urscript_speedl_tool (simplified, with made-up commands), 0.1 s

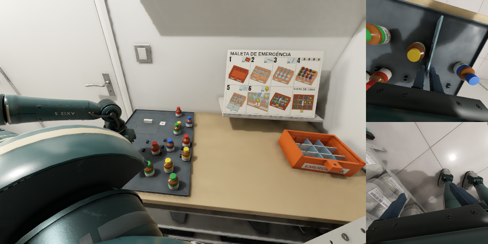R 114 836 -396, 0 100 -1, -89 0 46, 110. L -241 430 378, 0 100 0, -99 0 11, 14. Base. Head 46 35. Camera 1314, 0 58 81, 100 0 0

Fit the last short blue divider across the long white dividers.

right: speedl(in_tool([0.000, 0.000, 0.000, 0.00, 0.00, 0.00]), a=5)
right: rq_move(0)
left: speedl(in_tool([0.000, 0.000, 0.000, 0.00, 0.00, 0.00]), a=5)
left: rq_move(255)
set_base([0.000, 0.000, 0.00])
set_head([0.00, 0.00])
